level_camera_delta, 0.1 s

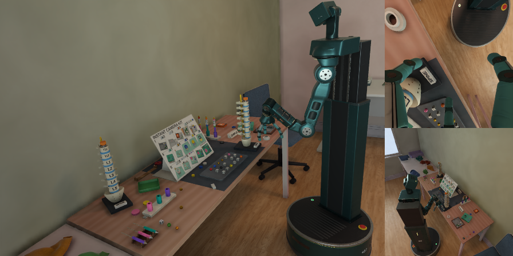R 409 740 1772, 0 100 0, 1 0 -100, 134, tips 0 -68 152, 78 45 149, -59 34 153. Base. Camera 841, -4 33 94, 99 12 0

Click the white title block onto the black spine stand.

R500500500500500500497t500500500i496497503m500500499 B500500500
